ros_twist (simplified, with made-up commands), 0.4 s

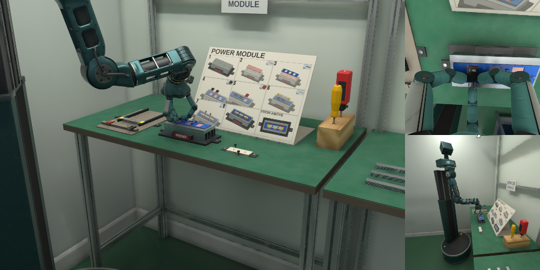R 396 178 857, 4 9 -99, 25 -96 -8, 22, tips 0 -20 137, 17 10 136, -15 9 136. Base. Camera 159 -1182 1303, 22 91 -34, 97 -24 -1

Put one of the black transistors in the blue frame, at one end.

twist: {linear: {x: -0.001, y: -0.001, z: -0.010}, angular: {x: 0.00, y: 0.00, z: 0.00}}
gripper: {position: 0.020}
thumb: {thumb_x: 0.000, thumb_y: 0.000, thumb_z: 0.000}
index: {index_x: 0.000, index_y: 0.000, index_z: 0.000}
middle: {middle_x: 0.000, middle_y: 0.000, middle_z: 0.000}
cmd_vel: {linear: {x: 0.000, y: 0.000}, angular: {z: 0.000}}
